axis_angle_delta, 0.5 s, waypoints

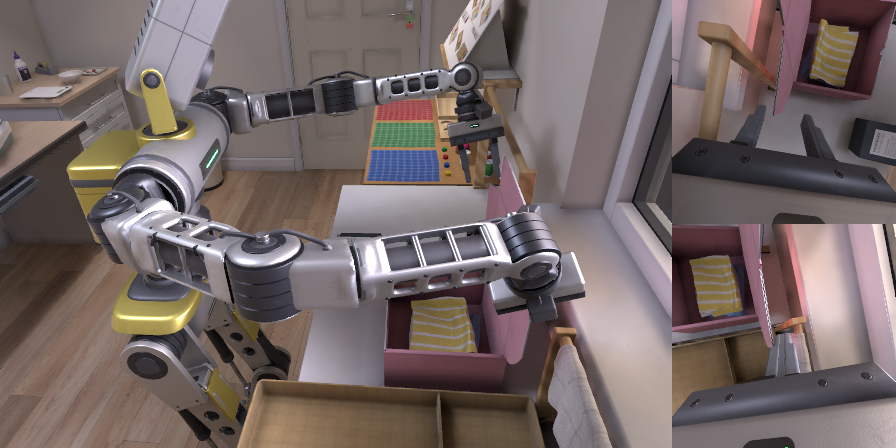R 651 -262 297, 33 41 -85, 94 -6 34, 0. L 645 156 299, 18 -39 -90, -97 6 -22, 50. Base. Camera 418 -803 810, -9 83 -55, 100 6 -6

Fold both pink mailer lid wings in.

right position: 0.9 1.1 -2.4; rotation: -0.01 -0.66 -0.75 0.1
left position: 0.4 -0.8 -2.2; rotation: 0.92 -0.37 0.10 0.5
base: 0.0 0.0 0.0
